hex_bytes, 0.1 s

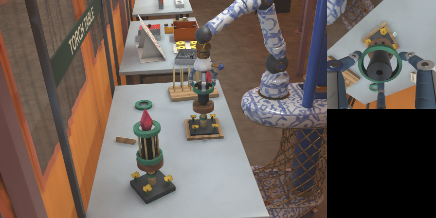R 145 735 1519, -1 100 1, -89 0 -45, 95, tips 0 -58 147, 46 26 147, -49 27 147. Base. Camera 985, -3 49 87, 100 6 0

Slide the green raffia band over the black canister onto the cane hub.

8048048B88008008006F3800800800800800800800800800800800800
